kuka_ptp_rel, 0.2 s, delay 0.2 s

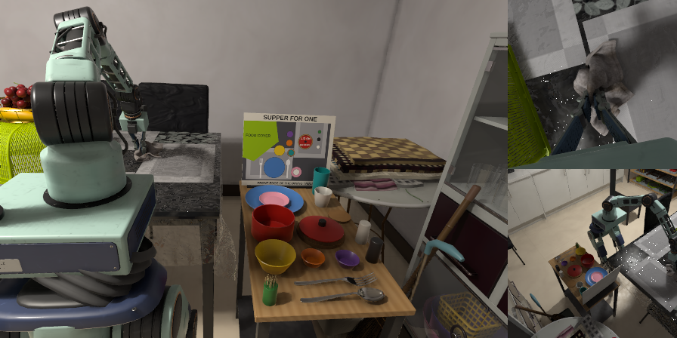R joints -19 64 -19 70 26 30 -7, 736 93 781, 35 0 -94, 0 -100 0, 7. Torso joints 339. Base. Camera -494 -247 1248, 91 -12 -41, -10 -99 6

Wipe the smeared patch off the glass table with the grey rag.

PTP_REL {A1 -0.50, A2 -5.12, A3 2.04, A4 10.80, A5 0.33, A6 -6.21, A7 -1.50}
GRIP(4.2)
